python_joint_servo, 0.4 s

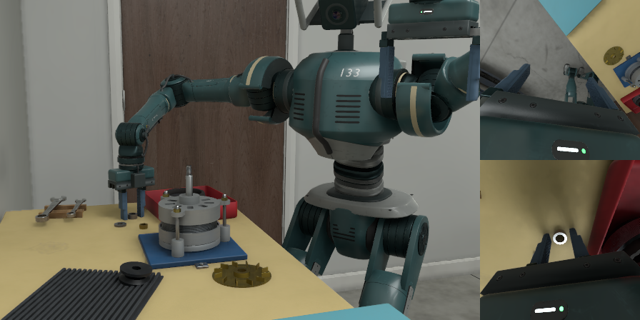R joints 63 89 -84 112 -99 70 126, 341 -438 13, 1 0 -100, -98 20 -1, 37. L joints 141 52 -122 83 -62 104 -154, 455 352 356, 0 0 -100, 0 -100 0, 110. Torso joints 357. Base. Camera 1206 612 381, -77 -61 -17, -62 78 1
right.servo_j([1.103, 1.549, -1.470, 1.957, -1.728, 1.228, 2.207])
right.gripper.move(0.037)
left.servo_j([2.459, 0.907, -2.132, 1.452, -1.085, 1.810, -2.688])
left.gripper.move(0.110)
torso.move(0.357)
base.move(0.000, 0.000, 0.000)

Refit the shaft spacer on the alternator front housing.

right.gripper.move(0.018)
